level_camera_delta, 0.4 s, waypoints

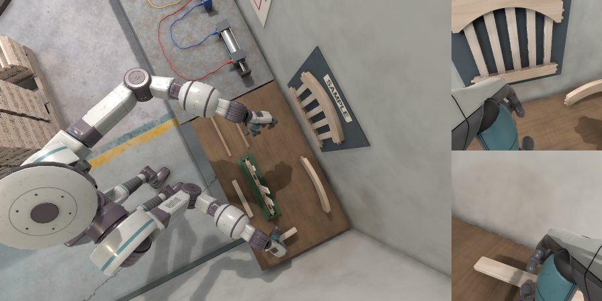R 310 1363 -426, 32 94 13, 53 -7 -85, 10, tips 24 35 134, 26 77 136, 9 54 83. L 199 1207 174, 19 89 -40, -90 0 -44, 24, tips 24 -28 133, 25 -89 135, 9 -55 93. Base. Camera 1407, 0 100 6, 100 0 0

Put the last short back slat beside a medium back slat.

R494457513485468492490t501514494i502487494m500501496 L500500500500500500501t500500500i500500500m500500500 B500500500
